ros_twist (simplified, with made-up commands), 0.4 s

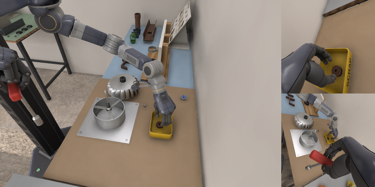R 329 -136 385, 0 0 -100, 49 87 0, 16, tips 15 29 124, 24 60 125, 6 60 125, -10 43 56, -22 41 51. L 637 183 52, 0 0 -100, -82 58 0, 35, tips 15 -20 125, 24 -70 126, 6 -70 126, -10 -43 56, -22 -42 51. Base. Camera 768 -279 665, -33 65 -69, 89 45 0

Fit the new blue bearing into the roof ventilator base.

right_twist: {linear: {x: 0.000, y: 0.000, z: 0.000}, angular: {x: 0.00, y: 0.00, z: 0.00}}
right_gripper: {position: 0.001}
right_thumb: {thumb_x: 0.000, thumb_y: 0.000, thumb_z: 0.000}
right_index: {index_x: 0.000, index_y: 0.000, index_z: 0.000}
right_middle: {middle_x: 0.000, middle_y: 0.000, middle_z: 0.000}
right_ring: {ring_x: 0.000, ring_y: 0.000, ring_z: 0.000}
right_little: {little_x: 0.000, little_y: 0.000, little_z: 0.000}
left_twist: {linear: {x: 0.027, y: 0.134, z: 0.072}, angular: {x: 0.00, y: 0.00, z: 0.82}}
left_gripper: {position: 0.065}
left_thumb: {thumb_x: 0.000, thumb_y: 0.024, thumb_z: 0.000}
left_index: {index_x: 0.000, index_y: -0.027, index_z: 0.000}
left_middle: {middle_x: 0.000, middle_y: -0.028, middle_z: -0.001}
left_ring: {ring_x: 0.001, ring_y: 0.003, ring_z: 0.013}
left_little: {little_x: 0.000, little_y: 0.003, little_z: 0.013}
cmd_vel: {linear: {x: 0.000, y: 0.000}, angular: {z: 0.000}}
